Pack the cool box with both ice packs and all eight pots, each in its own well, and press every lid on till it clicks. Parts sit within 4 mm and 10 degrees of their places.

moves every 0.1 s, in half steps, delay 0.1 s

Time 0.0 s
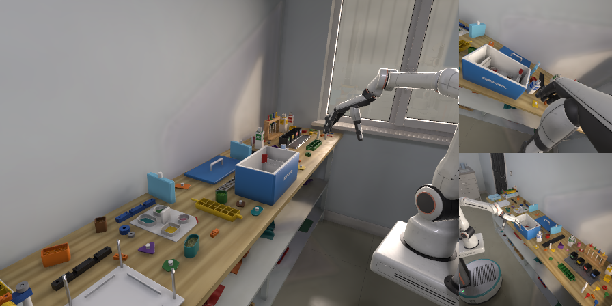C521 R636594573500600499429500570136t521485675i530648677m506649678r482650673l460647646e682530452

hold
R500494500
R500482500e500484500
R501468498e500466500
R502456499e500456500
R502448499e500456500
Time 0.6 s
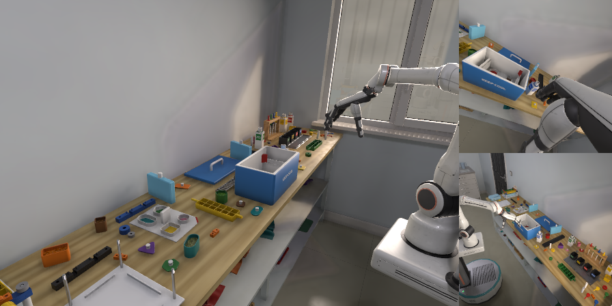C521 R635589573500600499429500570136t521485675i530648677m506649678r482650673l460647646e682527452

R500448500e500458500
R500456500e500460500
R500460500e500460500
R500460500e500460500
R500460500e500458500
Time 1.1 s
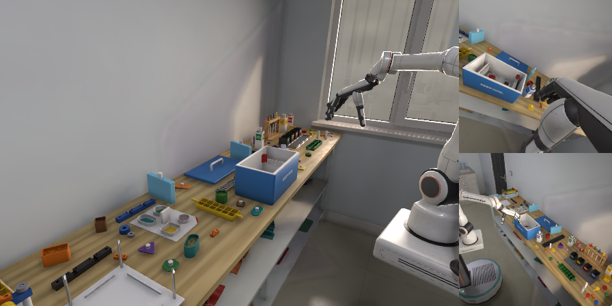C521 R636576573500600499429500570136t521485675i530648677m506649678r482650673l460647646e682515452

R501458498e500458500
R501464498e500458500
R500478500e500466500
hold
hold
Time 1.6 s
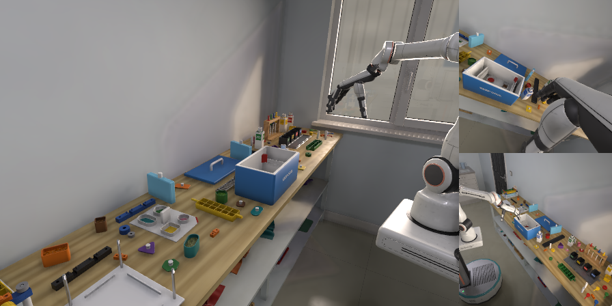C521 R635568573500600499429501570136t521484675i530648677m506649678r482650673l460647646e682504452

R502498499
hold
hold
Rm500499500
Ri498500500m500483501r500491501l500499501
Ri495500500m501438481r500454496l502475509
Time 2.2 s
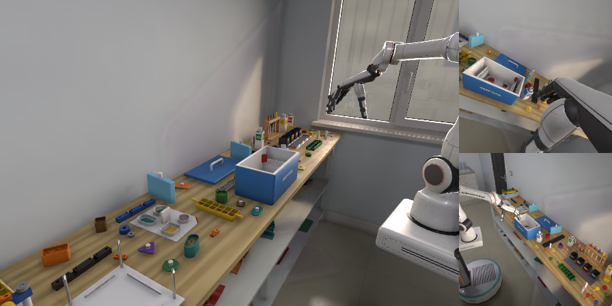C521 R636568573500600499429500570136t521485675i530648677m506648678r482649673l460647646e682504452

Ri493500499m502420447r502415462l507431500
Ri494500499m503441437r503426433l510413463
Rm502477456r503463431l507443435
Rr501493462l502482447
Rm500499491r501499488l500500477
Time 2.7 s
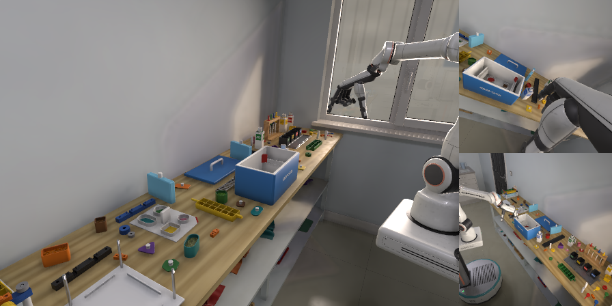C521 R636568573500600499429500570099t521484675i522648676m509562613r485558601l470554600e682504451

Rm500500494r500500497l501501492
Rr500500498l501500495
Rl501500497
Rl500500498
R491502495t500504501i500488502
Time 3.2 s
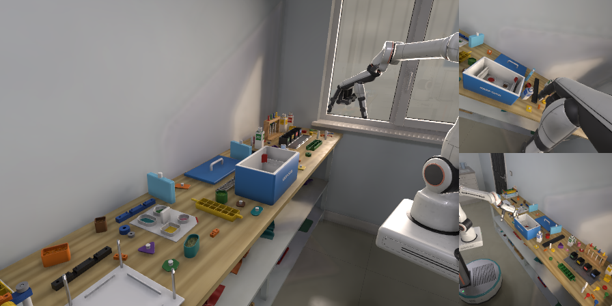C521 R636568573500600499429500570099t521484675i522648676m509562606r486557594l470555586e682504452

R468508489t500510501i500483502
R442516477500504500500t500512501i500483501
R416522468501510502500t500513500i500487500
R397526461503514505500t500512500i500487500
R388530456503516505500t500513500i500487500
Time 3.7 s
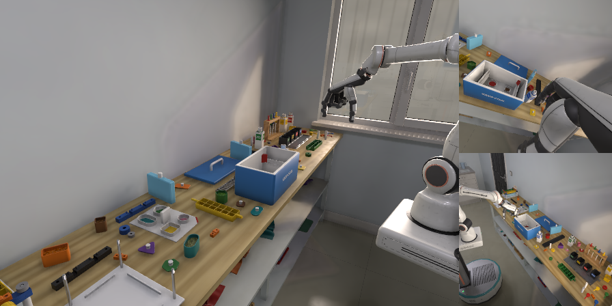C521 R618573566499600500434500575069t522502677i522623678m509562606r486557594l469555585e684505450

R388530456502518507500t500513500i500487495
R388530456502520507500t500512500i500488488
R389530458502520507500t500510499i501488480
R395530460502520509500t500509494i502489484
R397528461504522509500t500510487i502490492
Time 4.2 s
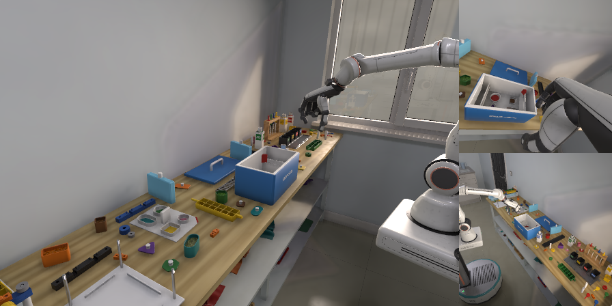C521 R588582556496600502449496586039t522521675i523601658m509562606r486557594l469555585e685504456

R395528458504522507500t501509484i502490499
R394528458502522507500t500505489i501489500
R391530459502524507500t501507491i500495500
R389532458504526507500t501511495i500496500
R386532455504526507500t502510496
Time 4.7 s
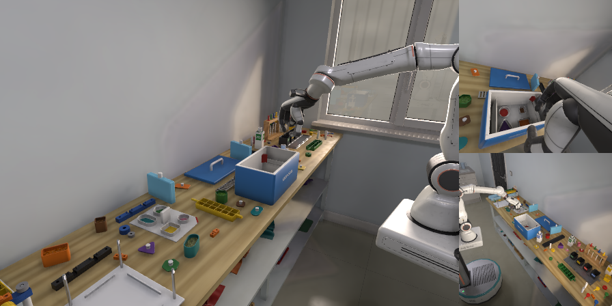C521 R558590545492599507469491595019t523535656i525589657m509561606r486557594l469555585e669505466

R388532456504524507500t501507499
R392538457504524507500
R394550458504524507500t500503500
R403564462503522505500t500503500
R414580465503520505500t500503500
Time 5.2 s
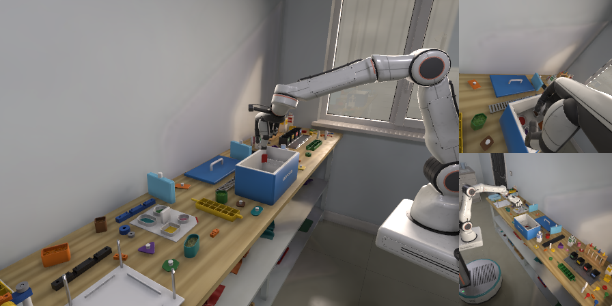C521 R529603534490599513493486599010t524543655i525588657m509561606r486557594l469555585e639514470

R433596473505520505500t500500499i500498499m500501500
R450608480505518505500t501504498i501494497m500501497r500500497l501500498
R470608487503514505500t500500499i500499499m500501500r500500499l501500500
R485602494501512502500t501504499i501497499m500500499r500500498l501500499
R497582497501508502500t500500501i500502501m500500502r500500501l500500501
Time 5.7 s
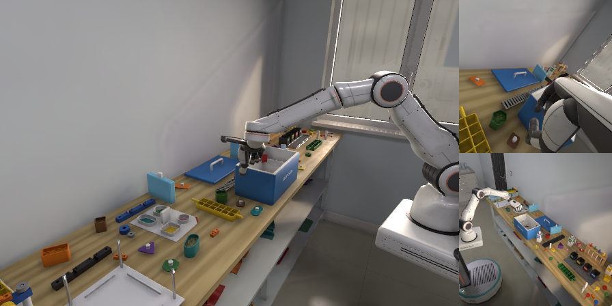C521 R516631529490598518509483598007t524546654i525585656m509562604r486557593l470555584e617531470

R500560500r500500501
R504528499i499502501
R504508501
hold
hold
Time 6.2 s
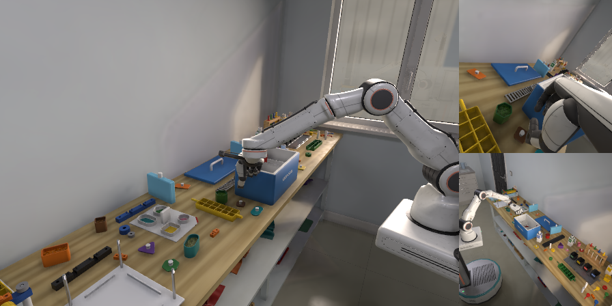C521 R515639530490598518510483598007t525546655i525587657m509562605r486557593l469555584e614534471

hold
hold
R504496499
R506494500
hold
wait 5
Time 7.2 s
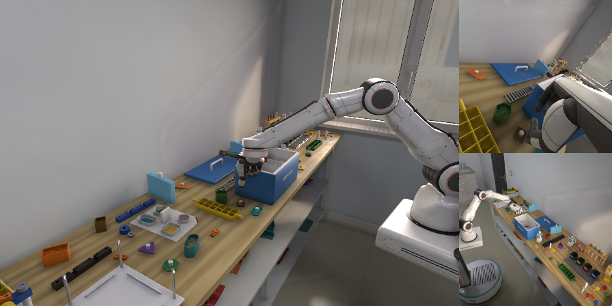C521 R516639530490598518510483598007t525546655i525587657m509562605r486557593l469555584e615533471

R508526500500504500500t500496500i500504500
R513558499500506500500
R513588499500506500500
R510594501
R508584500
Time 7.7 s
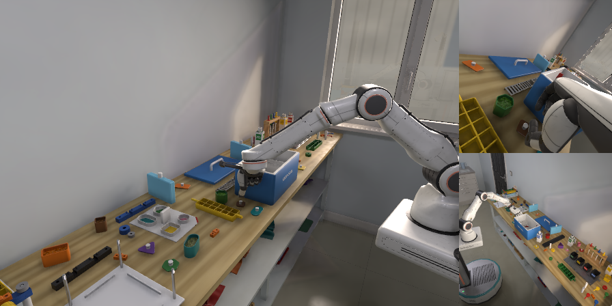C521 R517653529491598519514483597013t525542655i525590657m509562606r486557593l469555584e611538471

R506560502499502502500i499501500
R504532501
hold
hold
hold
R505500504
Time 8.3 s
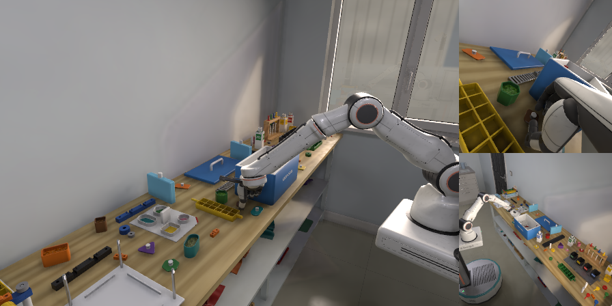C521 R518664529491598519514482597013t524542655i525591657m509562606r486557593l469555584e606545471

R505504504
R504498501500500500500
R504494501
hold
Ri499501500
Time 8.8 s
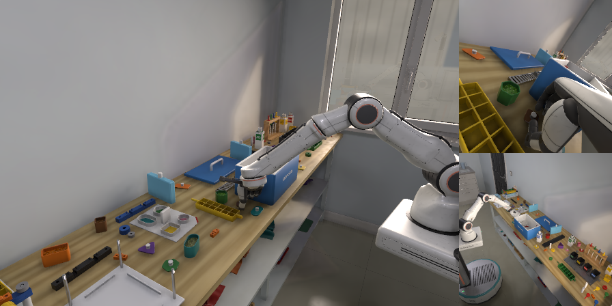C521 R518664529491598520514482597013t524542655i524591657m509562606r486557593l469555584e606545471

Ri499502500
hold
R503496503498500499500t500502500i500499500
R505494505496494491500t500504499i500497499m500500499r500500499l501500499
R505492505494486484500t500508497i501492497m500500496r500501496l501501497
R503494503495488488500t501512496i502489495m500499495r500500496l501501496
R502494501497496495500t500498501i500502501m500500502r500500502l500500502
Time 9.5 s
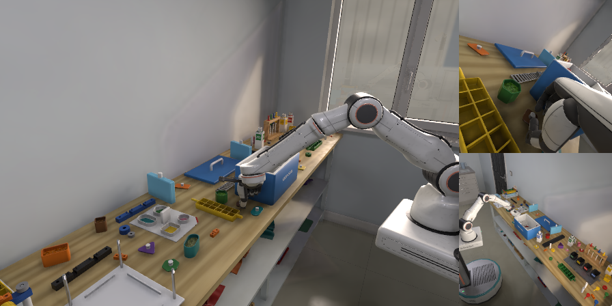C521 R519664530498599516506484598001t525550652i526583654m509561602r486557590l470556581e606545472

Rm500500503r500500503l500500503
Rr500500503
R502500501m500500501l500500501
R502504501
R502508501
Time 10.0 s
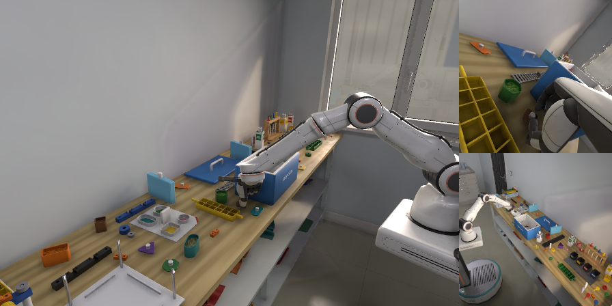C521 R519664530499599516506484599010t524544654i525589656m509561605r486557594l469556585e606545473

R502508501
R502508501
R502508499
R504496499
R504494501
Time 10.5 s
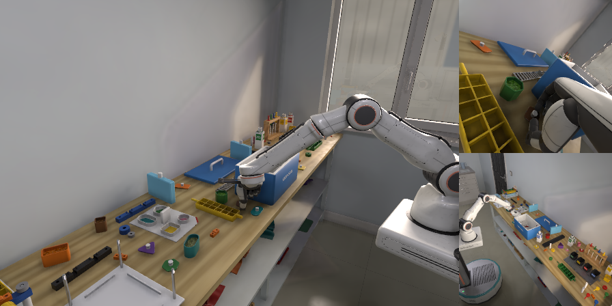C521 R518666529498599516506484599009t524545653i525589656m509561605r486557594l469556585e605546473

Rt500499501
hold
hold
hold
hold
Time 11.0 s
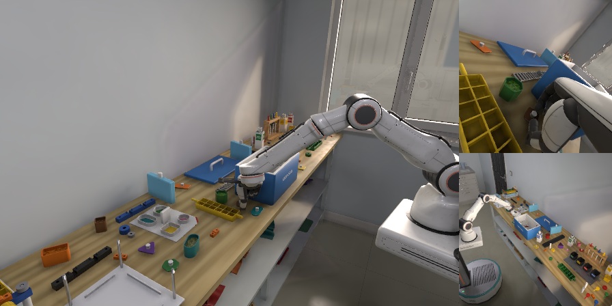C521 R518665530498599516506484599010t524544655i525589656m509561605r486557594l469556585e606546473

R499494498502500501500
R495492495504498499500t500503500i500497500
R497492495t500505500i500495500
R501496498500500500500t500505500
Ri500495500
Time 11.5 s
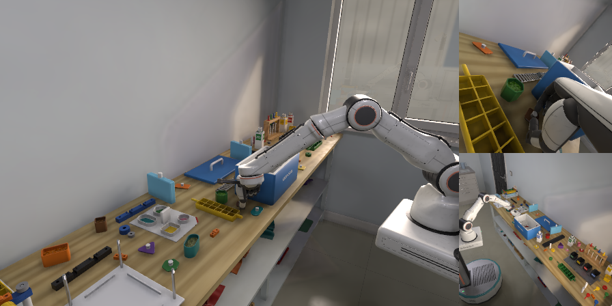C521 R518664529499598518505482598004t524548655i525585657m509561605r486557594l469556585e605546472

Rt500502500i501495500
Rt500502500i501495500
Rt500503500i500499500
Rt500500499i500499499l501500499
Rt500502498i500497498m500501497r500501497l501500497
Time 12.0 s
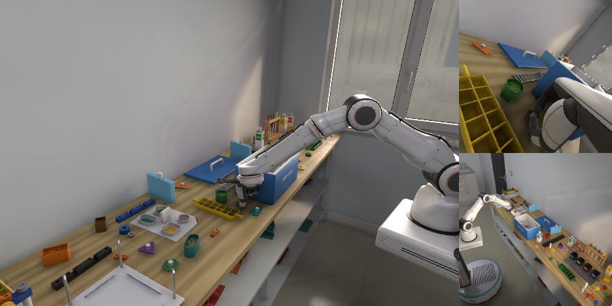C521 R518664529499598518505483598000t524550655i526582657m509561605r486557594l470556585e605546472

Rm500499495r500500496l501500496
Rm500500495r500500496
R502492501t501503499i501497499m500500495r500500496l500501496
R502488501r500501496
R502480499m500501497l500501497
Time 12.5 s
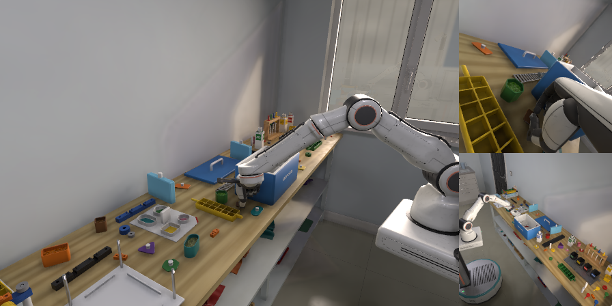C521 R517663529499598518505483598000t525551654i526580656m509562598r486557587l470557579e606546472

R504478499t500503499i500497499m500501497r500501497l500501498
Rm500501496r499501497l500501497
R504494501t500502500i500498500m500500498r499502498l501500498
Ri500498499l501500500
Rm500500501
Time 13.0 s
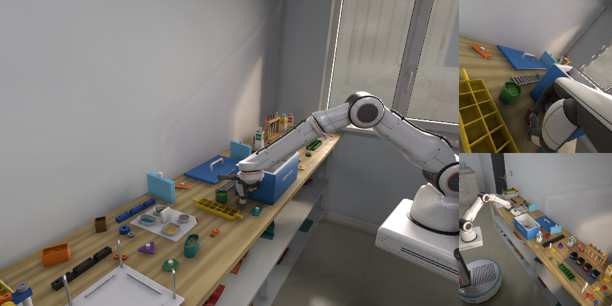C521 R518661529499598517505483598000t525551654i526580657m509563594r486559584l469558576e607544472

R502494501
R502472501
R502446499
R502416501
R499396502
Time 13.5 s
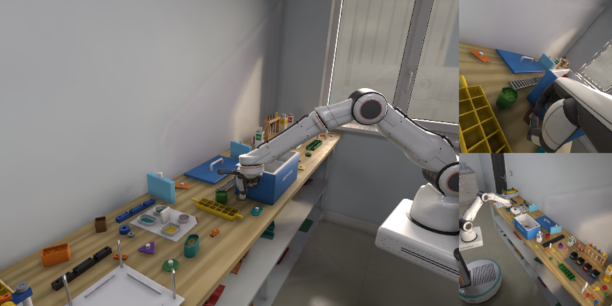C521 R517651529499598518505482598000t525551654i526580656m509563595r486559584l469558576e610539471

R490382507
R480384513
R461396522500496500500t500502499m500500499
R446414530498490501500t501503498i501497498m500500498r500501498l500500499
R445444534495472503500t501504498i501496498m500501497r500501497l500501498
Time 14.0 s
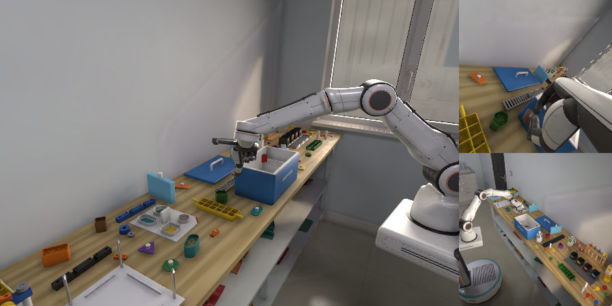C521 R509622533498599517502483599000t525551654i526580656m509563594r486560584l469558576e613536472

R451466534492456508500m500501497r500501497l500501497
R463482529493458509500t500505498i500495498m500501497r500501497
R471490523493468509500
R482498512496482505500t500506498i501494497
Rl500500499
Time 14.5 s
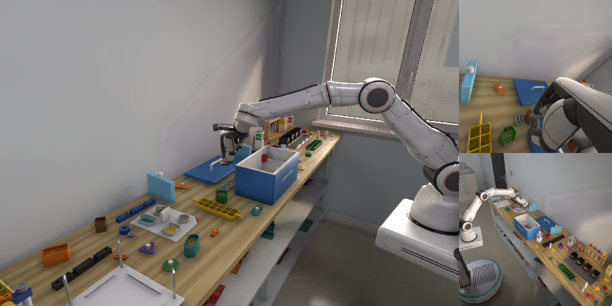C521 R498618540490599509472489596000t524552654i526580657m509564590r486561580l469559573e616534478

hold
Rt501504498i501496498
Rt501502499i501497499m500499501r500500501l501500501
Rm500499503r500499502l502499503 B501504500
Rm500499504r500499503 B503512500
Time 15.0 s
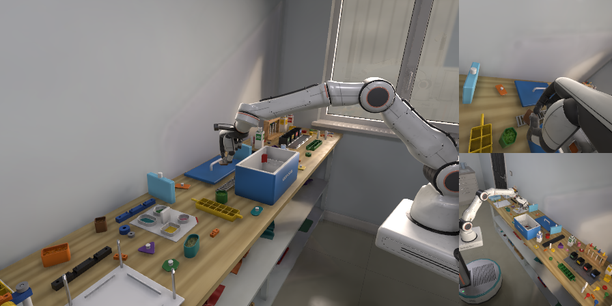C521 R498618540489599509472489595000t525551654i526579657m509563591r486560581l469559573e616533477

Rr500499503l501499503 B505522500
B507531500
B509539500
B510546500
B511552500
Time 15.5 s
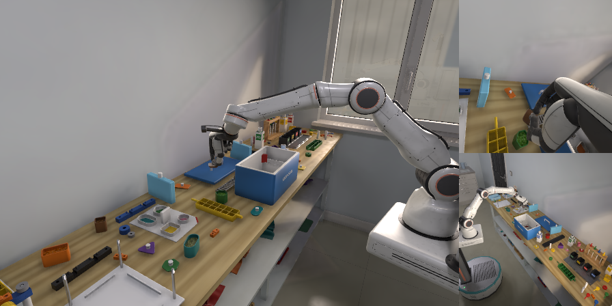C521 R485618531489599509472489595000t525551654i526579657m509563594r486559584l469558576e605533471

B513557500
B514562500
B514564500
Rm500500501 B515568500
B516569500
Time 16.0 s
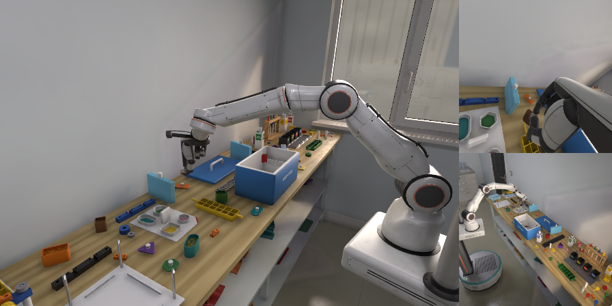C521 R453618511489599509472489595000t525551654i526579657m509563594r486559584l469558576e572533449

B515568500
B515566500
B514564501
B514561501
B512555500
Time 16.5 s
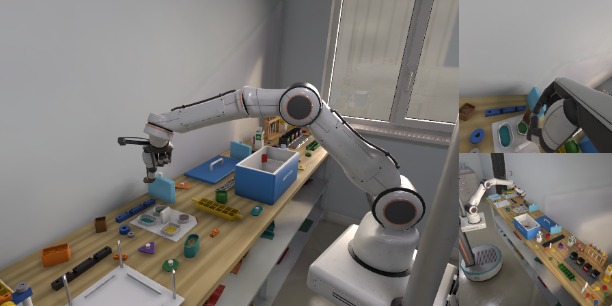C521 R422618491490599509472489595000t525551654i526579657m509563595r486559584l469558576e541533429

B511550500
R504498501499498502500 B509542500
B508534500
R506496502t500503499i500497498 B506527500
B504518500
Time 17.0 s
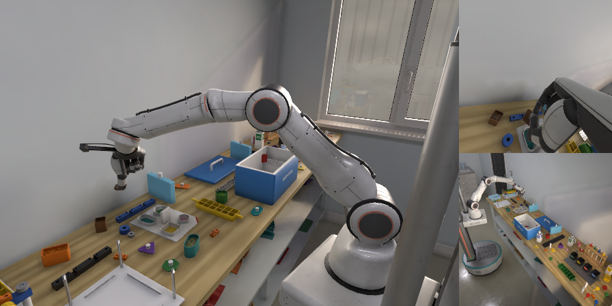C521 R404618479489599509472488595000t525551655i526579657m509563595r486559584l469558576e523533417

B502509500
hold
hold
hold
hold
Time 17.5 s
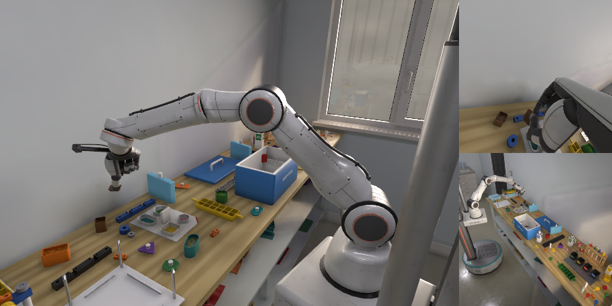C521 R402618478489599509472488595000t525551655i526579657m510563595r486559584l469558576e521533416

hold
hold
R499498502
R483504510
R462516518500496500500
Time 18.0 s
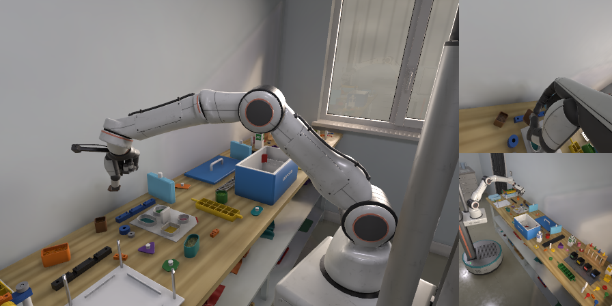C521 R401618478489599509472488595000t525551655i526579657m510563595r486559584l469558576e521533416

R451550526496486501500
R453578526493476502500t501503499
R469594520493472504500t501504499i501496498m500500499r500500499l500500499
R485592510494474507500t501504498m500500497r500501498l500501498
R495574505496482505500t501505498i501495497m500501496r499501497l500501497
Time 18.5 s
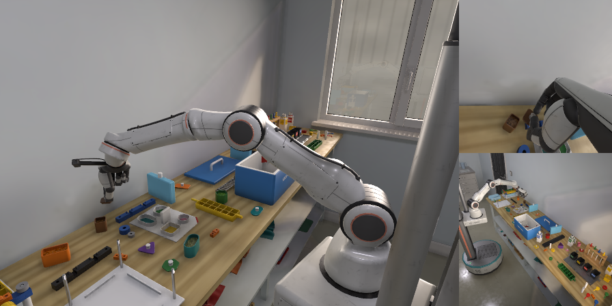C521 R390639484488599501454493588000t525551655i526579657m510563593r486560583l469558575e512548424

R499552502499492504500i501494497r499501497
R502524499t501506498m500501498l500501498
Rt500505498i501495497r500501498
Rt500503498i501497498r500501499l501500500
R502498501t500502499m500499502r500500501l501499502
